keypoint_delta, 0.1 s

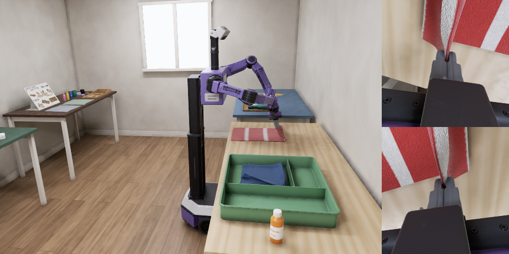R 624 724 2240, 20 98 -4, 96 -20 -18, 5. L 678 724 2523, 20 98 -3, -96 21 17, 4. Base. Camera 831, -1 30 95, 100 4 0

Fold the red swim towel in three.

R499500500506498499497500500 L499500500506498499497500501 B458500502
